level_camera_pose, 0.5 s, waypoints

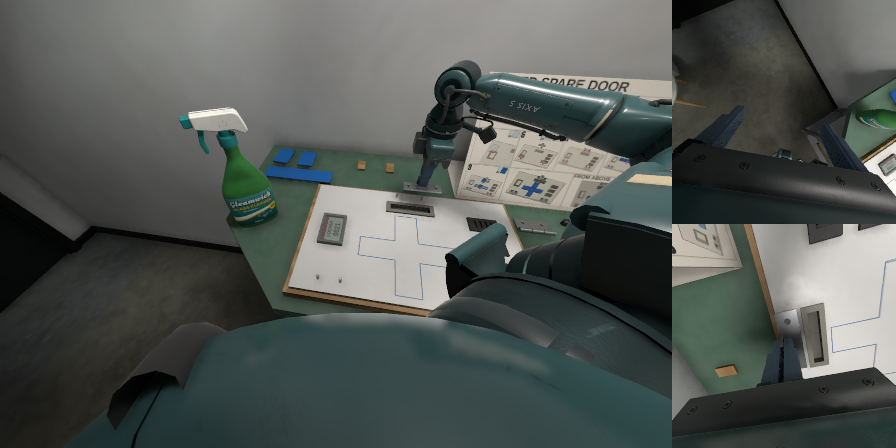R 215 348 439, 1 100 -1, -17 -1 -99, 3. L -448 109 81, -30 88 36, 78 1 63, 105. Base. Head -31 49. Camera 419, 0 76 65, 100 0 0
R554587360501600499483499401003 L388527270470588536578501563105 B500500500 E500500

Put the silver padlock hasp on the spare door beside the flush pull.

R548592361500600499483499401000
